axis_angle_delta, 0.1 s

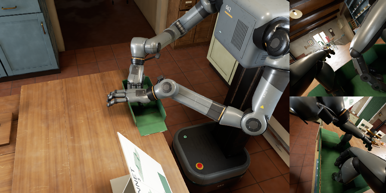R 504 -55 18, -10 2 -99, 55 83 -4, 20, tips 17 27 124, 25 65 124, 6 63 123, -14 66 120. L 593 28 34, 40 -21 -89, -89 14 -43, 96, tips 17 37 106, 32 -130 106, 6 -131 107, -21 -131 104. Base. Camera 733 749 799, -22 -68 -70, -96 27 3

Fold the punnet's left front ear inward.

right position: 0.0 -0.3 -1.3; rotation: -0.52 0.84 -0.12 1.8; gripper: 2.6; thumb: 0.0 0.0 0.0; index: 0.0 0.5 0.1; middle: 0.0 0.8 0.4; ring: 0.0 0.3 0.1
left position: 0.0 0.1 -0.1; rotation: 0.28 -0.90 -0.33 1.6; thumb: -0.7 0.2 -0.3; index: 0.0 0.1 0.1; middle: 0.0 0.0 0.0; ring: 0.0 0.0 0.0
base: 0.0 0.0 0.0
